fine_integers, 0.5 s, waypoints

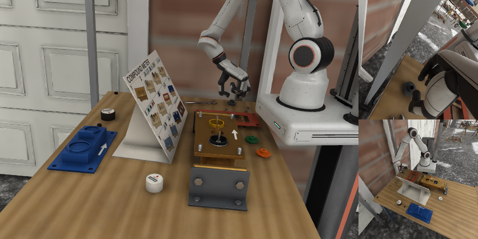R 201 -344 36, -1 1 -100, -97 25 1, 15, tips 24 41 155, 25 93 156, 9 62 105, -14 57 94, -30 56 85. Base. Camera 647 993 516, -13 -91 -40, -99 12 6
20070,-34375,3617,19171,-24828,-164,1535,2405,4050,15456,2465,9272,15608,901,6159,10506,-1395,5721,9366,-3033,5584,8454,0,0,0

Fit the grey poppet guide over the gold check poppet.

20145,-35271,3050,19177,-24826,-170,1543,2421,4083,15435,2461,9276,15607,895,6222,10540,-1399,5721,9371,-2980,5593,8440,-9,4,-1
